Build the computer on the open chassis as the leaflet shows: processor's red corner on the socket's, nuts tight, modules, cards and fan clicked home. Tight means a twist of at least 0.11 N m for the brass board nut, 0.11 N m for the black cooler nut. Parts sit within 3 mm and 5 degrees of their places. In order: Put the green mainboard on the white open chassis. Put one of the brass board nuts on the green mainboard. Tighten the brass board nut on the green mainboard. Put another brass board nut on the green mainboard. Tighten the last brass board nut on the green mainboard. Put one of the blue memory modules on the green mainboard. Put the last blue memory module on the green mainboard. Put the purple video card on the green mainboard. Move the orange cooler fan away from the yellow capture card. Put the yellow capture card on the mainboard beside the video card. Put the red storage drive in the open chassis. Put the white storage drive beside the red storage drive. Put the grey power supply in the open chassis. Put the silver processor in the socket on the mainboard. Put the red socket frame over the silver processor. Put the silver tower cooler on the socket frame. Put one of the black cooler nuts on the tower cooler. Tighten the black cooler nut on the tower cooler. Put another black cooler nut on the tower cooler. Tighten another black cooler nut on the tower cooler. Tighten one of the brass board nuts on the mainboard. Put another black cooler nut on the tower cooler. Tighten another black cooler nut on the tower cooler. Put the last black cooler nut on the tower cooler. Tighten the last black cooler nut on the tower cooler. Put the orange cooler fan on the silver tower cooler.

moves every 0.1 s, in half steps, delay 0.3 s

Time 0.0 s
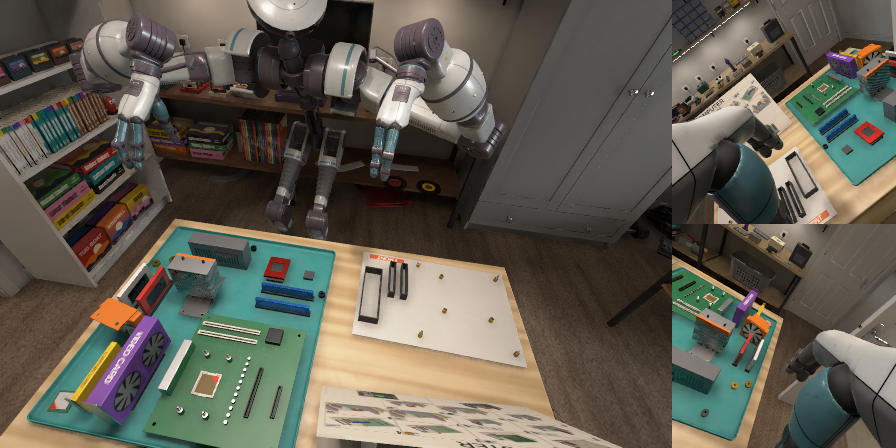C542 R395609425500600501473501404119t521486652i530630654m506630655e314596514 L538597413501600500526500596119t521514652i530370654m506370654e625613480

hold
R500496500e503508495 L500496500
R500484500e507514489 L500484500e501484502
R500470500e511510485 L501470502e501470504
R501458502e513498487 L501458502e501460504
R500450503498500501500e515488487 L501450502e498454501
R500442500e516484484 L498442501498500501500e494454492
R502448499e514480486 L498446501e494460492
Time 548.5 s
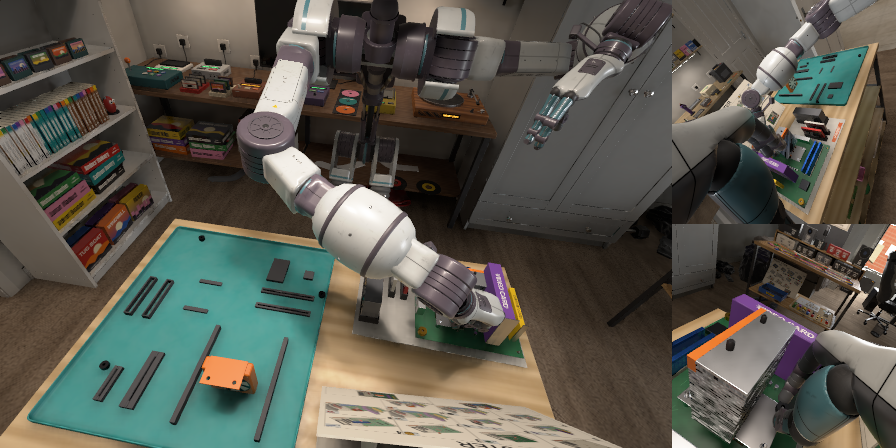C542 R585661342502598519600499496000t521547653i524578655m509554581e471587396 L635579423500600500575500567119t521512652i534373655m509371655e705565531

R499502498502508499500t504513496m500501499
R499502498500506500500
R499502498500506500500
R500502500500508500500
R498502501500508500500
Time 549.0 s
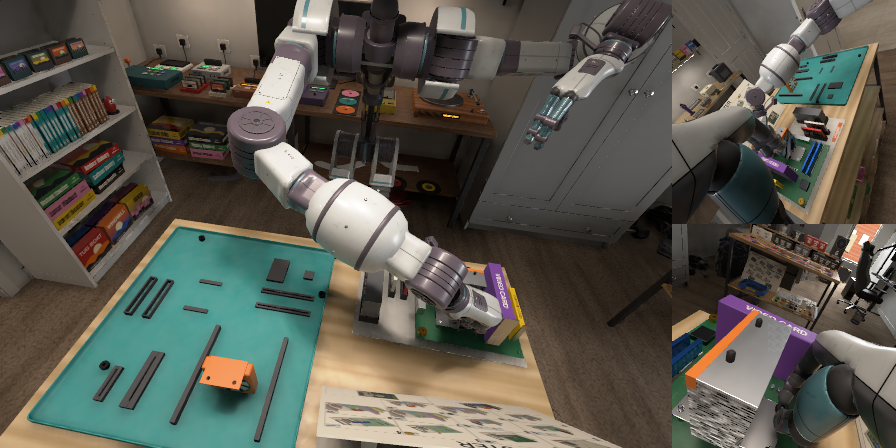C542 R585661343505598519599499483000t520547652i524578655m509555579e466585397 L634579423500600500575500567119t521512652i534373655m509371655e705564531

R498502501499506498500
R499502498499506498500
R499502498500508500500e492488499
R500502500500508500500e496488498
R500502500500506500500t505513496e494492499
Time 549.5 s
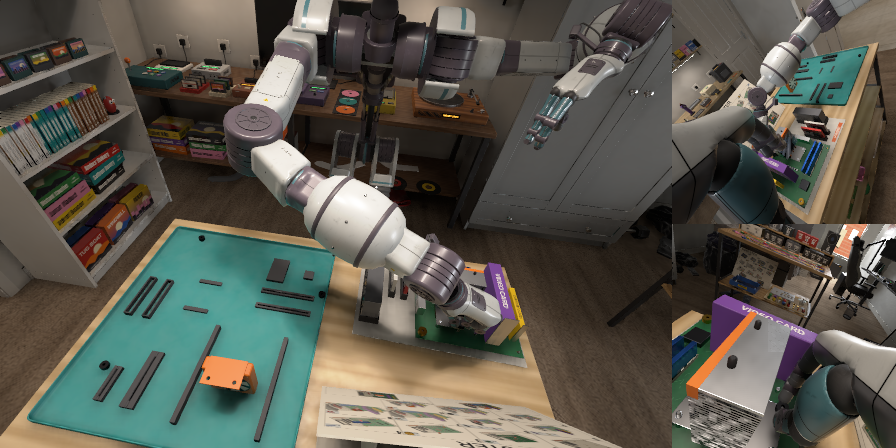C542 R585661343506598518597499477000t521547653i524578655m509556579e465584397 L635579423500600500575500567119t521512652i534373655m509371655e705564531

R499502498502510499500e492490499
R497502500502516499500
R498502501500516500500
R498502501500512500500
R500502500500508500500
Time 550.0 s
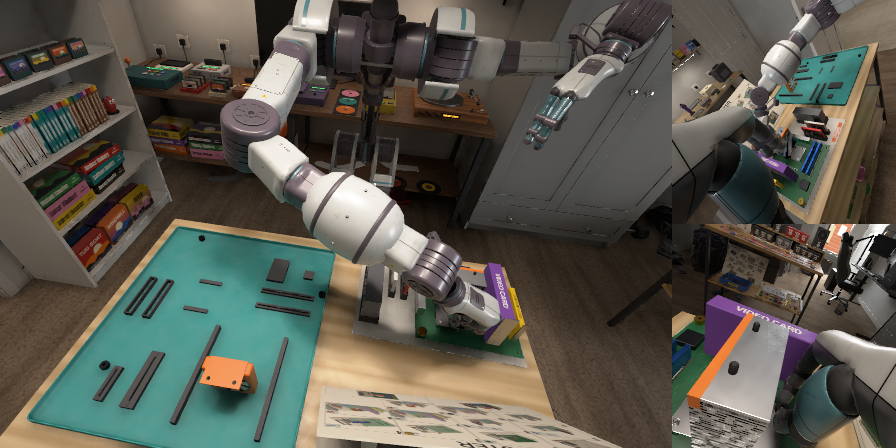C542 R585661342507598518596499470000t521547653i524578655m509556579e463581396 L634579423500600500575500567119t521512652i534373655m509371655e705565531

R500502500500506500500
R500502500500506500500
R500502500500508500500
R498502501500510500500
R498502501500516500500
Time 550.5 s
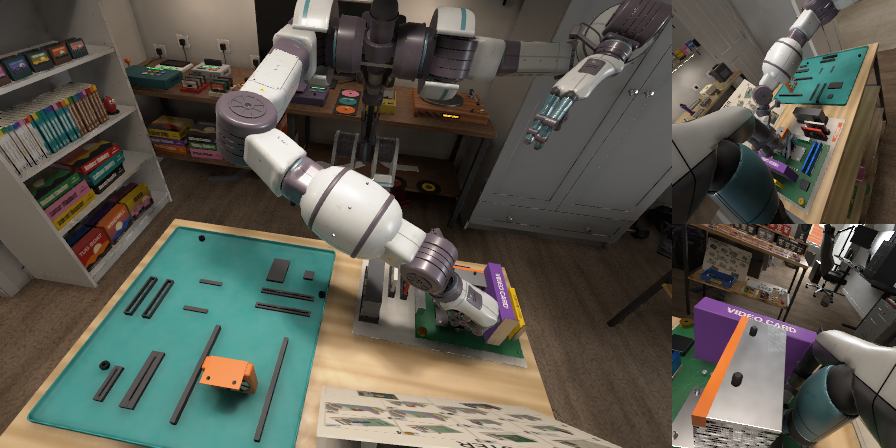C542 R585662343508598517592499461000t522547653i524578655m509556579e461577396 L634579423500600500575500567119t521512652i534373655m509371655e705565531

R498502501499516498500
R500502500499510498500
R500502500502506499500
R500502500502506499500
R500502500500508500500
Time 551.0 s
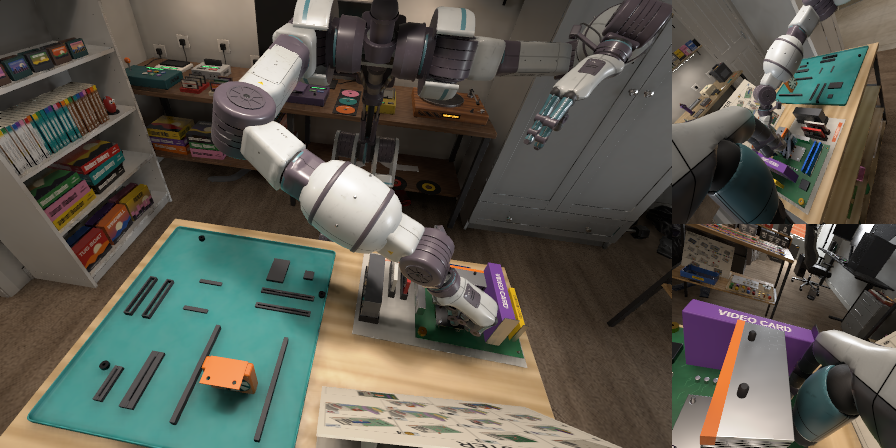C542 R585662343510598516587499451000t522547653i524578655m509556579e460573396 L635579423500600500575500567119t521512652i534373655m509371655e705565531

R500502500500508500500
R500502500500506500500e506482498
R500502500500506500500e504482499
R500502500500508500500
R500502500500508500500
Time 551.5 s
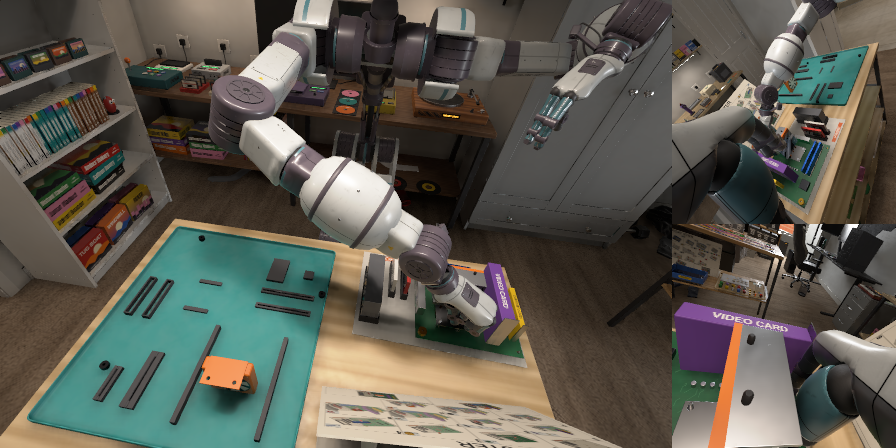C542 R585662343512598515584499446000t522547653i524578655m509556579e460570395 L634579423500600500575500567119t521512652i534373655m509371655e705565531

R500502500500506500500
R500502500500506500500
hold
hold
R500502500
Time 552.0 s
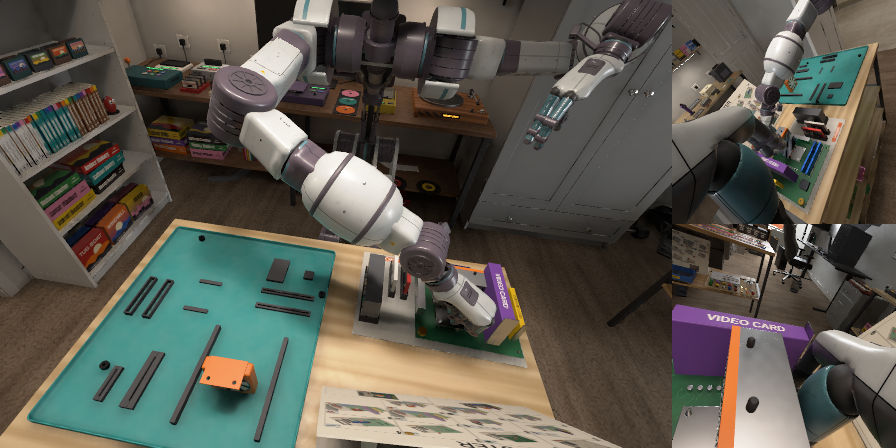C542 R585662343512598515581499441000t522547653i524578655m509556579e461566395 L634579423500600500575500567119t521512652i534373655m509371655e705564531

hold
hold
Rt503509497i501490497
Rt501502499i500498499
Rt500499500i500501500
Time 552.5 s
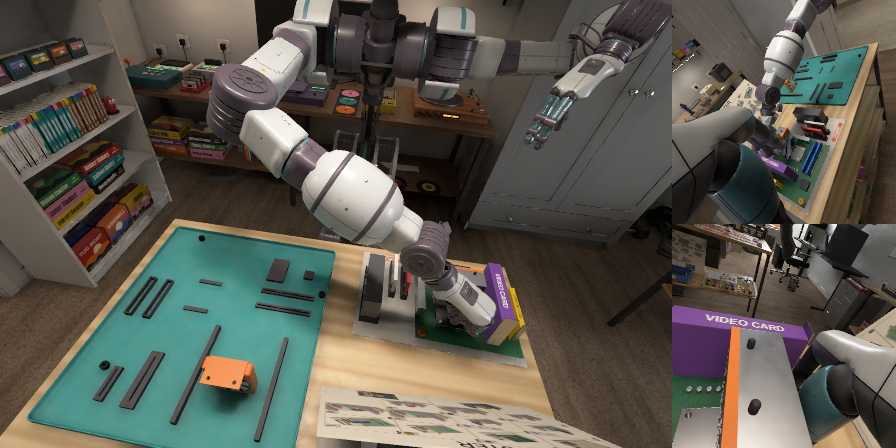C542 R585662343512598514580499440000t522547653i524578655m509556579e461565395 L634579423500600500575500567119t521512652i534373655m509371655e705564531

hold
Rt500499500i500501500
Rt500498500
Rt500495500i500503500
Rt500487501i499507500m500499505
Rt499484501m500498509
Rt499484501i499503500m500498509
Rt498487500i499499500m500499508
Rt499491500i500497500m500500506
Ri500497500m500500503
